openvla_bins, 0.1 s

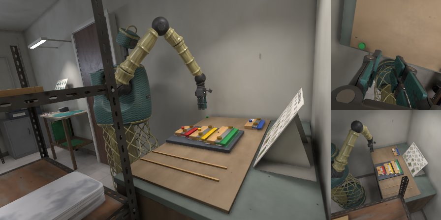R 301 -26 1387, 12 97 19, -59 22 -77, 30. Camera 404, -12 -97 -19

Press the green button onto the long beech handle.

138 129 143 128 128 128 68
